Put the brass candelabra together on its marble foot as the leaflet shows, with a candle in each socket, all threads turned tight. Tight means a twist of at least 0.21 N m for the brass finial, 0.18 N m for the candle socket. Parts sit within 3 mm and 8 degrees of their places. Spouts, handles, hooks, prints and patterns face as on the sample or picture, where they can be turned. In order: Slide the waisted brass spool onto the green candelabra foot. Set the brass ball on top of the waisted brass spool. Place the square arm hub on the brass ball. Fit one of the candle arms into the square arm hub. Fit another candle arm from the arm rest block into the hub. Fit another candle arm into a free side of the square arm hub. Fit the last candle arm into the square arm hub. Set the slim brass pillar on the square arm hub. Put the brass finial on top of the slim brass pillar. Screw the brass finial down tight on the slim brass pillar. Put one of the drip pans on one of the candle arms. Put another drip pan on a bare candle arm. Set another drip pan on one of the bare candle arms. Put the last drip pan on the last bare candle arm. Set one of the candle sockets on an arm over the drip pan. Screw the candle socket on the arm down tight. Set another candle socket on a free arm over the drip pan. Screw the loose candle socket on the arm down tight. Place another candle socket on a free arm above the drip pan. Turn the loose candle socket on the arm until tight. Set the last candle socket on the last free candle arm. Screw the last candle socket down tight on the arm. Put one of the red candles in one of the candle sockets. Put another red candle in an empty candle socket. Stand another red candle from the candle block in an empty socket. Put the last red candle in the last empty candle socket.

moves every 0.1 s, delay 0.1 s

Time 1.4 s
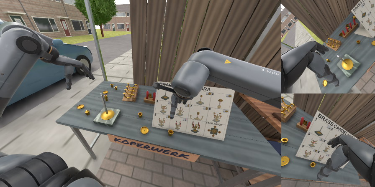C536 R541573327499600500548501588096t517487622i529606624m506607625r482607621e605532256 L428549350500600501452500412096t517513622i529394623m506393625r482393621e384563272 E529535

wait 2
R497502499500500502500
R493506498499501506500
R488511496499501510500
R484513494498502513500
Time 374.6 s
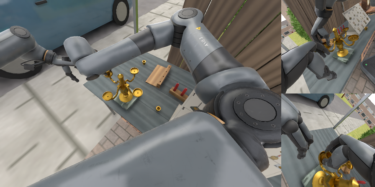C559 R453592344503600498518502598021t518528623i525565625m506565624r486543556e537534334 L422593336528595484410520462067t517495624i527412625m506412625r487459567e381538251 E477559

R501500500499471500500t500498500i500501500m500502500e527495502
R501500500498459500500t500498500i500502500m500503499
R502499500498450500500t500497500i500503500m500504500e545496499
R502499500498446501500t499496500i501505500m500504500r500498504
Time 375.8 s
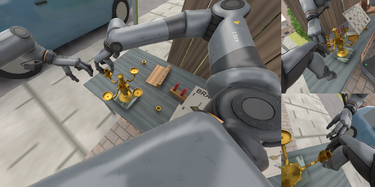C559 R454592345503600499400503493034t517522623i526572625m506571624r487540566e563528332 L422593336528595485410520462067t517495624i527412625m506412625r487459567e381538251 E477559

R500499500498454500500e467519507
R499500500498448500500
R499500501498445500500
R499500500498445500500e443511498
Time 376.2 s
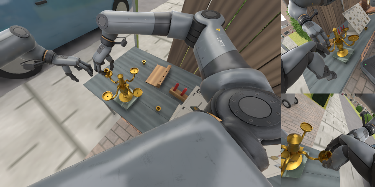C559 R454592345503600499427501431034t517522623i526572625m506571624r487540567e550536335 L422592336527595485410520462067t517495624i527412625m506412625r487459567e381538251 E477559

R499499500498450500500
R500499500499456499500
R501500500499471499500
R501500500500487499500
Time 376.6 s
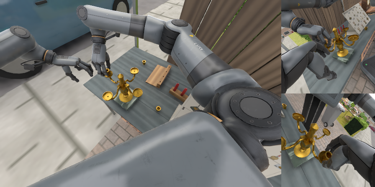C559 R454592345502600497492497400034t517522623i526572625m506571624r487540567e529540332 L422593336528595484410520462067t517495624i527412625m506412625r487459567e381538251 E477559

R501500501501497499500
Re499496500
R500500500
hold
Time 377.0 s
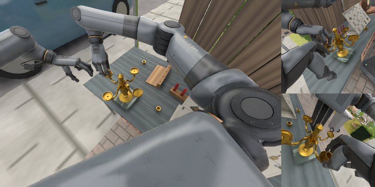C559 R454592345503600497503497400034t517522623i526572625m506571624r487540567e525540331 L422593336528595484410520462067t517495624i527412625m506412625r487459567e381538251 E477559

Ri500498500m500499500
Rt500504500i499494500m500495500
hold
Rt500504500i499494500m500495500
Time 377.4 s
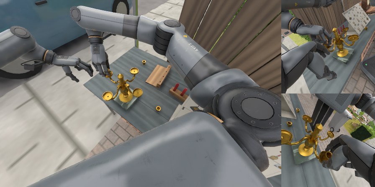C559 R454592345503600497503497400031t517523623i526570625m506570624r487540567e525540331 L422593336528595484410520462067t517495624i527412625m506412625r487459567e381538251 E477559

Rt500504500i499494500m500495500
Ri500499499m500495500
Rt500499500i500498499m500499500
Rt500503499i500496499m500499499r500500499
Rt500507498i500494499m500498498r500500497
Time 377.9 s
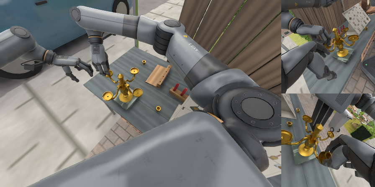C559 R454592345503600498503497400023t517526624i525565625m506565625r487540567e525540331 L422593336528595484410520462067t517495624i527412625m506412625r487459567e381538251 E477559

Rt500506499i500495499m500498499
Rt500506499m500497499r500500497
R500500500501512500500r500500497
R500500500501528500500r500500497
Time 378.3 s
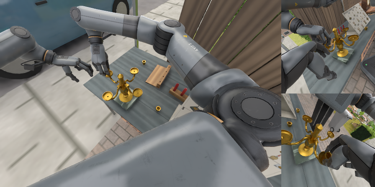C559 R454592345504600498501498400021t517527623i525565625m506565624r487540563e525540331 L422593336528595484410520462067t517495624i527412625m506412625r487459567e381538251 E477559

R501500500502542500500t501507499i500495499r500500497e545497510
R501501499502551500500t501508498i500494499m500496499r500500497
R501501499502555500500t501509498e558488503
R500501499502556500500r500501498
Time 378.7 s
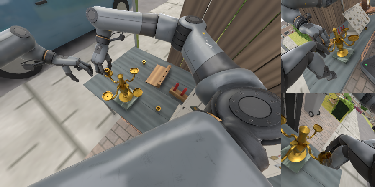C559 R454592345504600499441501419021t516527623i525564625m506565624r487541559e542538335 L422593336528595484410520462067t517495624i527412625m506412625r487459567e381538251 E477559

R500500499502552500500t502509498r500501498e543477495
R500501499502547500500e529470493
R500501499502543500500
R500501499502540500500r500501499
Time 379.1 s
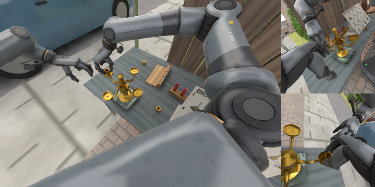C559 R454592345504600499402504480020t516527623i525564625m506565624r487541557e559529333 L422593336528595484410520462067t517495624i527412625m506412625r487459567e381538251 E477559

R500500498502538500500e506479494
R500500498502539500500
R501501498502540500500e496496500
R501502499502543500500
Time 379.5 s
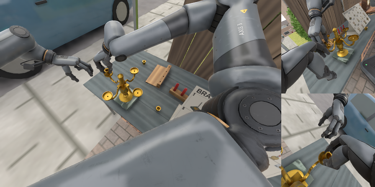C559 R454592344504600499407505537020t516528623i525564625m506565625r486542556e562520331 L422592336528595484410520462067t517495624i527412625m506412625r487459567e381538251 E477559

R500502499502549499500e476500504
R500501499502554499500
R500501499502556499500t503507498i499493498m500495498
R500501500502557499500e449499500
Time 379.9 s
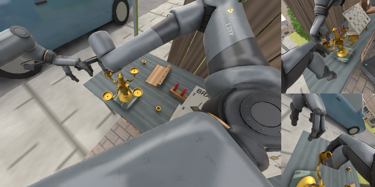C559 R453592344503600497456504590020t516528623i525565625m506565625r486542556e554520332 L422593336528595484410520462067t517495624i527412625m506412625r487459567e381538251 E477559

R500501500502556498500
R500500500503554498500
R500500499502548498500e457507493
R501500499502538498500e468501492
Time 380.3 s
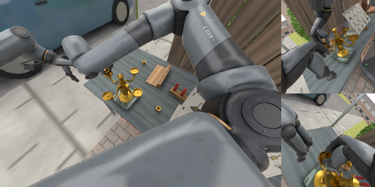C559 R453593344503600497534502594020t517527623i525564625m506564624r486542556e534522332 L422593336528595484410520462067t517495624i527412625m506412625r487459567e381538251 E477559

R501500499501521499500
hold
hold
R501500500500500499500
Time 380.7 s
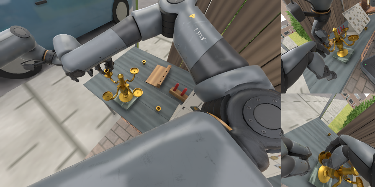C559 R453592344503600498557500582020t518527623i525564625m506564624r486542556e526522330 L422593336528595484410520462067t517495624i527412625m506412625r487459567e381538251 E477559

hold
hold
R500500499500498500500t500506499i500496499m500498499
R501500499500494500500t500501500i500499500m500499500
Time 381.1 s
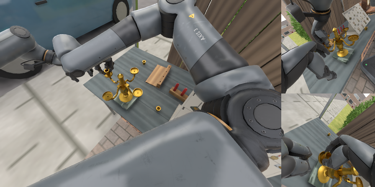C559 R453592344504600498557500582020t518527623i525564625m506564624r486542556e525522330 L422593336528595484410520462067t517495624i527412625m506412625r487459567e381538251 E477559

R501500499499483500500t500499500i500501500m500501500e512494502
R501501499499470500500t500499500i500501500m500502500
R501501499498457500500t500498500i500502500m500503500
R501500499498448501500t500497500i500502500m500503500e546494506
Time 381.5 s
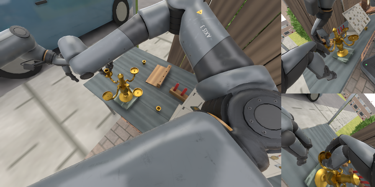C559 R453593344504600498528501596024t518526623i525566625m506566624r486542556e530520331 L422592336528595484410520462067t517495624i527412625m506412625r487459567e381538251 E477559

R501500499498444501500t499495500i501507499m500505500r500499502
R501500499498444501500t499497500i501506499r500499505e551499501
R501499500498444501500t499499500i500504499m500503500r500499505
R501499500498444501500i500501500r500499506e539500496
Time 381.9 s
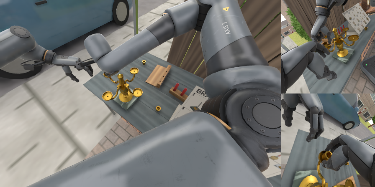C559 R453593344505600498449504586033t518522623i526572624m506570624r487541560e550519332 L422593336528595484410520462067t517495624i527412625m506412625r487459567e381538251 E477559

R501499501498450501500r500499505
R501499501498457502500r500499504e513489494
R500499501498461501500i500499500
R499499503499464501500r500500501
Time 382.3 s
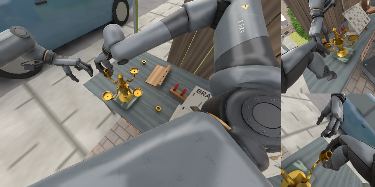C559 R454593344504600499405504532034t517522623i526572624m506571624r487540566e561517330 L422593336528595484410520462067t517495624i527412625m506412625r487459567e381538251 E477559

R499499502499465501500r500500501e499519506
R500500501499462500500e499540510
R501501501498458500500
R501501501497453500500
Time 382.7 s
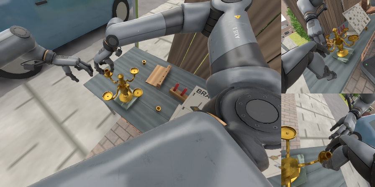C559 R454592344504600500403503477033t517522623i526572624m506571624r487540567e561524332 L422593336528595485410520462067t517495624i527412625m506412625r487459567e381538251 E477559

R500499500498448500500
R499500499498444500500
R499500500498443500500
R499500500498446500500e442506494
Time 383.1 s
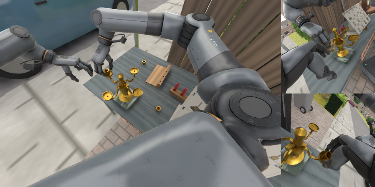C559 R454592344502600498446500416033t517522623i526572624m506571624r487540567e547537335 L422592336527595485410520462067t517495624i527412625m506412625r487459567e381538251 E477559

R499500501498453499500e446497490 Le501498500
R500499500499466499500
R501500500501484499500
hold
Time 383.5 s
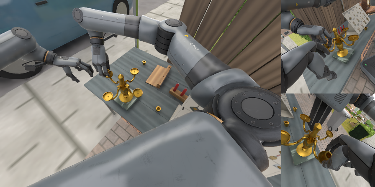C559 R453593344502600496502496400033t517522623i526572624m506571624r487540567e526539332 L422594336528595484410520462067t517495624i527412625m506412625r487459567e381539251 E477559

R501500501501500499500
hold
hold
Rt500504500i500496500m500496500
